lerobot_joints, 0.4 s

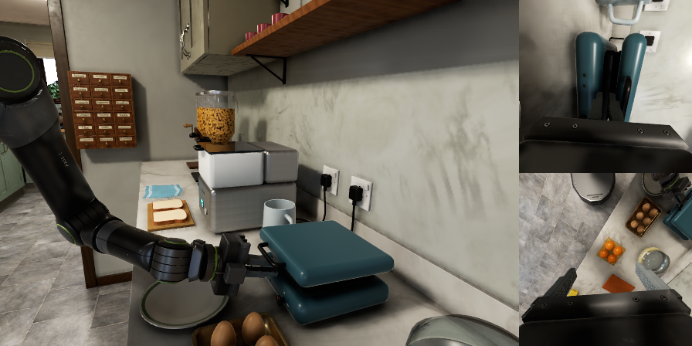R joints 114 -9 9 25 -114 34, 614 94 481, 0 0 -100, 0 100 0, 110. L joints -10 22 103 -49 -56 -13, 455 519 71, 60 75 -26, 16 20 97, 10. Torso joints 857. Camera 708 31 405, -50 84 -23, 86 51 2
{"right_j1.pos": 114.4, "right_j2.pos": -9.4, "right_j3.pos": 9.0, "right_j4.pos": 25.0, "right_j5.pos": -113.7, "right_j6.pos": 34.0, "right_grip.pos": 100, "left_j1.pos": -10.2, "left_j2.pos": 21.8, "left_j3.pos": 103.1, "left_j4.pos": -48.6, "left_j5.pos": -55.9, "left_j6.pos": -13.4, "left_grip.pos": 9, "t1.pos": 856.7}

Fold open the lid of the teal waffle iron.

{"right_j1.pos": 115.2, "right_j2.pos": -9.5, "right_j3.pos": 7.0, "right_j4.pos": 25.1, "right_j5.pos": -112.6, "right_j6.pos": 33.5, "right_grip.pos": 100, "left_j1.pos": -9.9, "left_j2.pos": 21.7, "left_j3.pos": 102.6, "left_j4.pos": -47.7, "left_j5.pos": -55.8, "left_j6.pos": -13.8, "left_grip.pos": 18, "t1.pos": 856.1}
